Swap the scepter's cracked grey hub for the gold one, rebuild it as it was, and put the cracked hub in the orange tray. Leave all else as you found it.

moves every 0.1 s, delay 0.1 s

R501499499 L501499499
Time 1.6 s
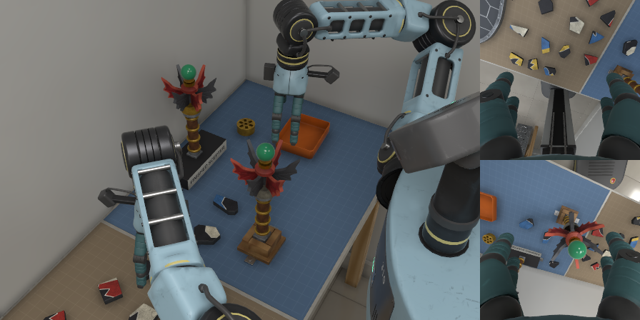C543 R522680472500600500482500402112t519434631i519566631m481566631r481434631e596639486 L465686392500600500518500598112t519566631i519434631m481434631r481566631e492644321

R501497499 L501497499
R501491499e499491500 L501491499e500492501
R501482499e499482500 L501482498e500483500
R501473498e499474500 L501473498e500475501
R502466498e499470499 L501466498e501471502
R502466498e499470499 L501467499e501471502
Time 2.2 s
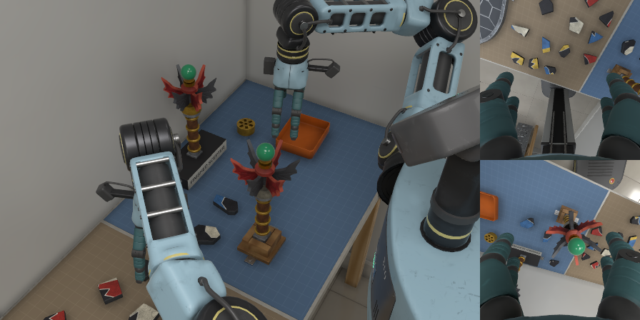C543 R522676472500600500482500402112t519434631i519566631m481566631r481434631e596634486 L465682392500600500518500598112t519566631i519434631m481434631r481566631e492639321

R501469499e499471500 L501469499e500472502
R501471499e499472501 L501472499e500472501
R500472499e499472501 L501472499e500472500
R501471498e499471500 L501471498e500472501
R501474498e499472501 L501473498e499473500
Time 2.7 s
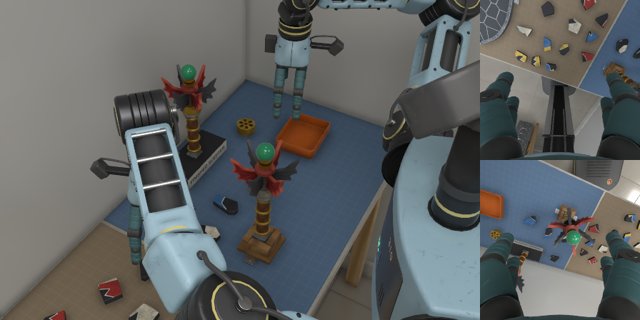C543 R522663472500600500482500402112t519434631i519566631m481566631r481434631e596621486 L465669392500600500518500598112t519566631i519434631m481434631r481566631e493626322

R501480498e500476501 L501480498e499477500
Re499485502
R501495499
hold
hold
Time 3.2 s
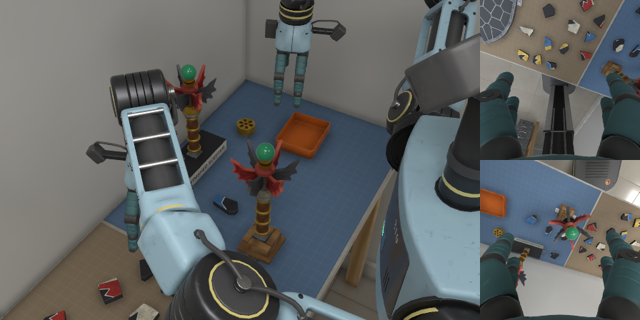C543 R522657472500600500482500402112t519434631i519566631m481566631r481434631e596615486 L465663392500600500518500598112t519566631i519434631m481434631r481566631e492620321

hold
hold
L503500491500491500500
L504502482500480500500
L505504469500466500500
